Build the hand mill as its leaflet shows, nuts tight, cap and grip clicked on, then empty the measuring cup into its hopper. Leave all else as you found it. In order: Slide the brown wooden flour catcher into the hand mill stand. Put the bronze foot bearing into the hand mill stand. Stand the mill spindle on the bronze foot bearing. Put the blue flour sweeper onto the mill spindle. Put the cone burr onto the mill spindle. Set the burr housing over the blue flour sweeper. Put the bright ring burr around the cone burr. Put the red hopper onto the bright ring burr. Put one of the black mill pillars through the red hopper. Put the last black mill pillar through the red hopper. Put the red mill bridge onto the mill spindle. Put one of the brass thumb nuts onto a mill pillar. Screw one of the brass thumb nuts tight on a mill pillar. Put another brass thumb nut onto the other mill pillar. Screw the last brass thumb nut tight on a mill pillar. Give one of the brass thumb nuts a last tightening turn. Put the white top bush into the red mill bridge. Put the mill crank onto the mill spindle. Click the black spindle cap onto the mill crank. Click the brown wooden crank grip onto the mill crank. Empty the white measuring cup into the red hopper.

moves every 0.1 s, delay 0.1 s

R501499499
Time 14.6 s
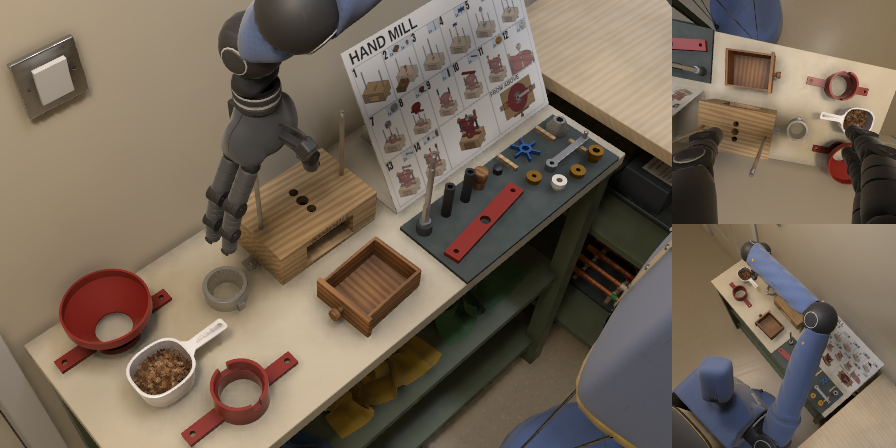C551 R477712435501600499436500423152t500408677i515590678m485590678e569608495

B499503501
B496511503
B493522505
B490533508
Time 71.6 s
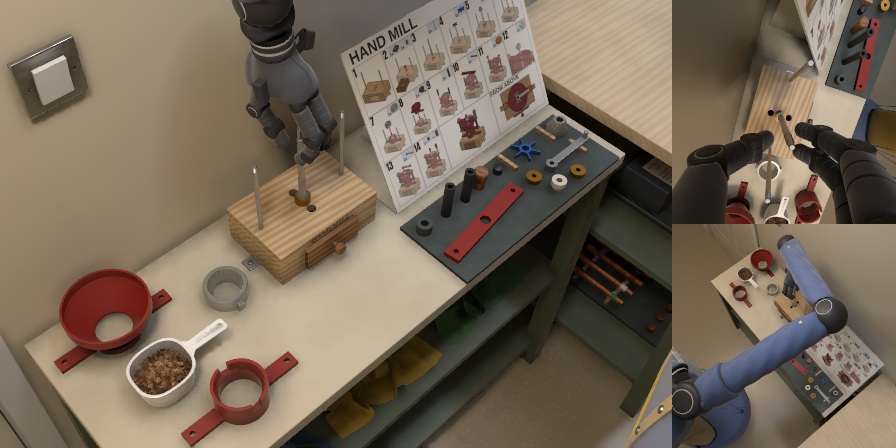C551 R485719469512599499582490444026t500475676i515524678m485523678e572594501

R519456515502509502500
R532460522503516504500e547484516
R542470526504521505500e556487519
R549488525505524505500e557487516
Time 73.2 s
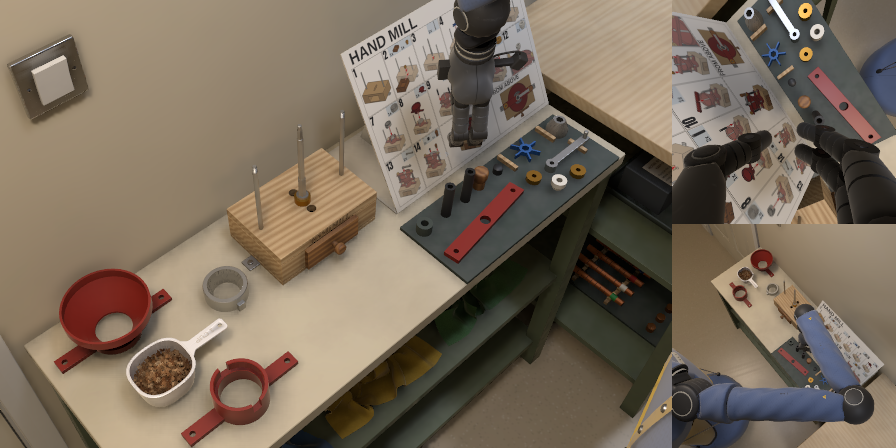C551 R555738498503598518506518402030t500473676i515526678m485525678e639607522

R545535514504510500500e534523502
R543533515503508500500
R541530514502506500500
R534524511502504500500
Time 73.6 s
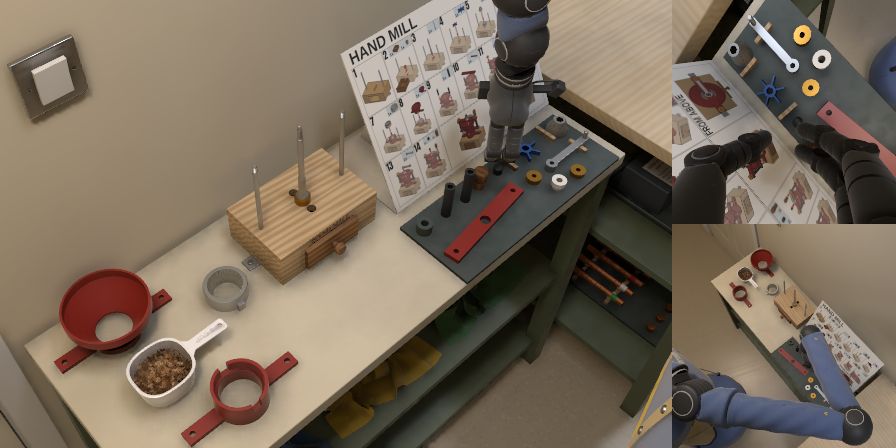C551 R574753505506597522492522403030t500473676i515526678m485525678e654618523

R523516507e529524498
R512507504e520519498
hold
R500499499500500500500
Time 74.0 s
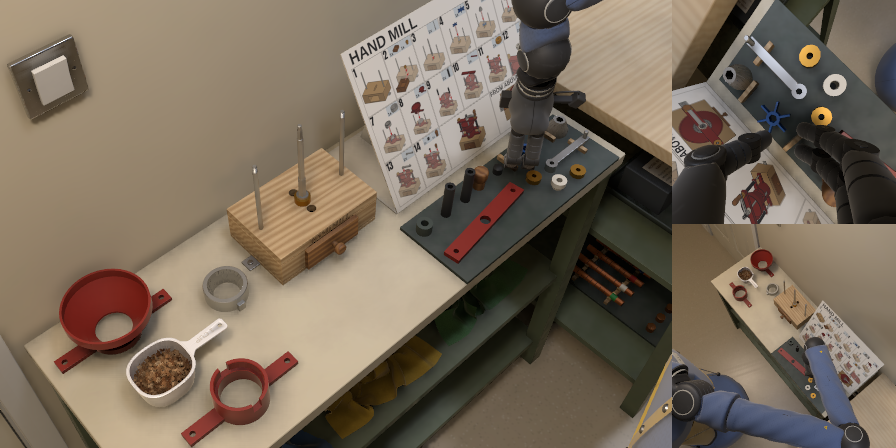C551 R583760508506597523490524403030t500473676i515526678m485525678e666627522

R500498498
Rt500493500i500497500m500496500
Rt500492501i500492498m500492498
Rt500492500i500492497m500492497
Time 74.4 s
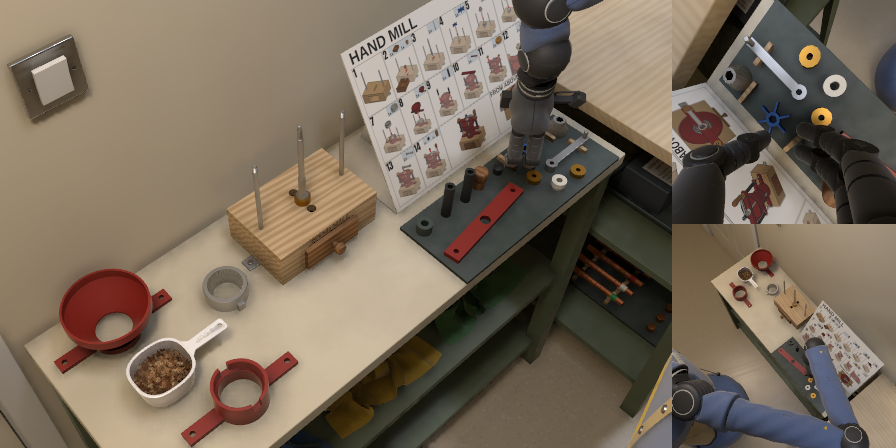C551 R583760508506597523490523403032t500469677i515524678m485523678e667627522

Rt500492500i500492497m500492497
Rt500492500i500492498m500492497
Rt500492500i500494498m500492497
Rt500493500i500494499m500492497
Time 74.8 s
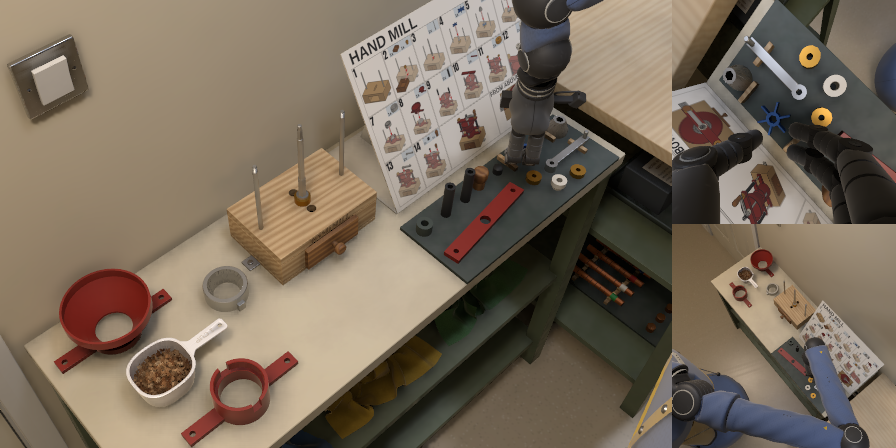C551 R583760508506597523490523403032t500460677i515514675m485513674e667627522

Ri500494498m500492496
Ri500494499m500492497
Ri500494498m500493496
Ri500494498m500493496
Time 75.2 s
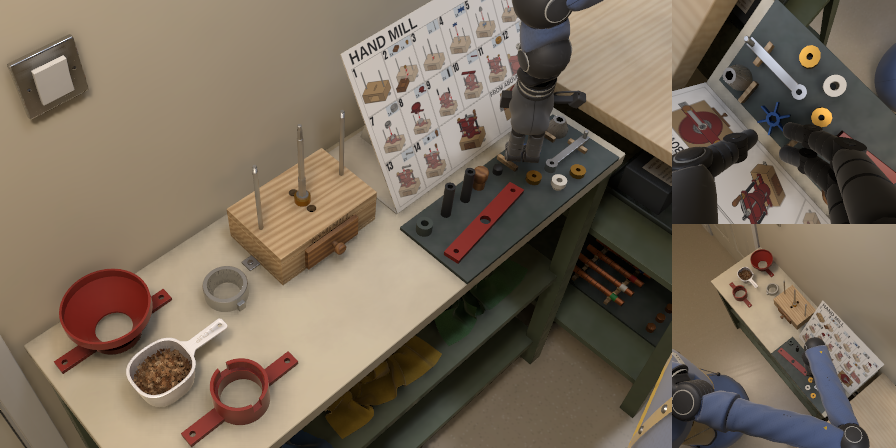C551 R583760508506597523490523403029t500454677i515507673m485504670e667627522

Ri500494498m500493496
Rm500493496
Ri500497499m500493496
R499504499m500494496
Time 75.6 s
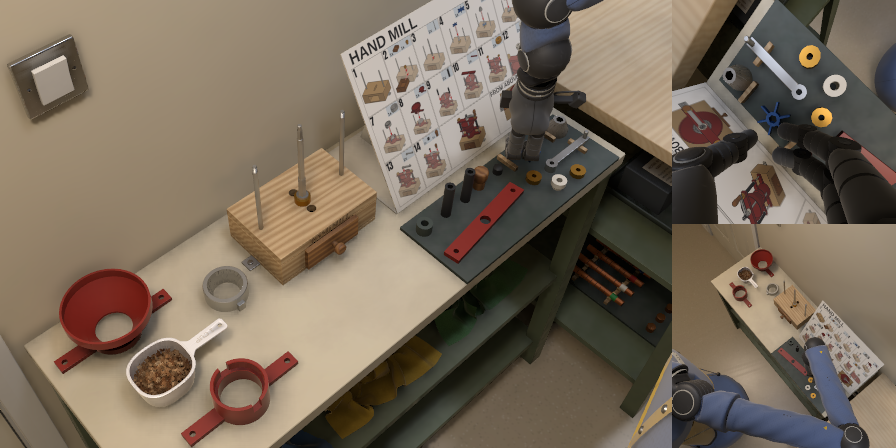C551 R583760508506597523490523403022t500454677i515501671m485496665e667627522

R498511500
R499515500e500515501
R500515499e502518501
R501509499e503511500
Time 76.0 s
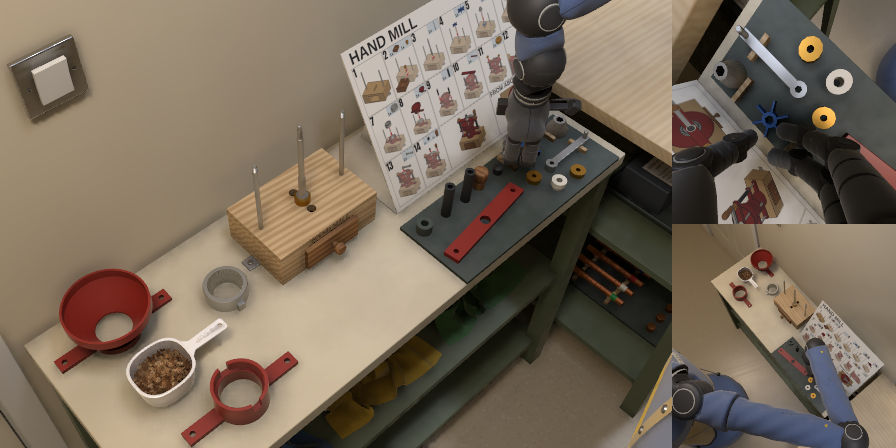C551 R582765508507597523490523403019t500454677i515500671m485491662e665630523

Re502503500
hold
R500498499
hold
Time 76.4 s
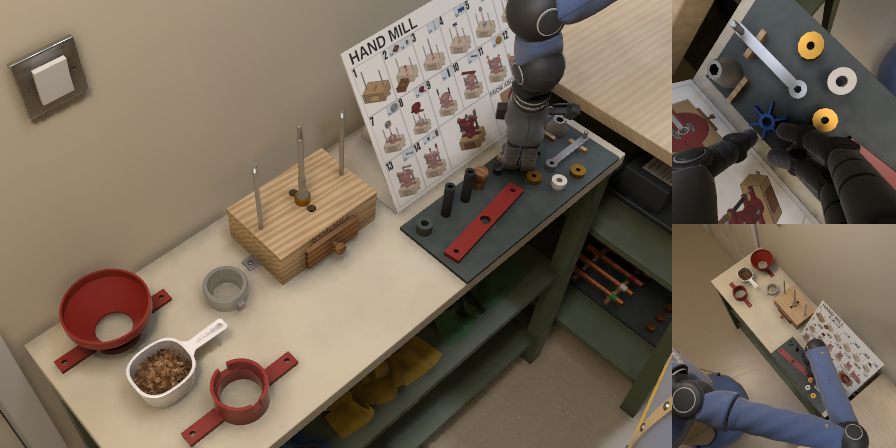C551 R582767508507597523490524403019t500454677i515500671m485491662e665632523

R500499499
R500499499
R500500499
R500500498
R500500498
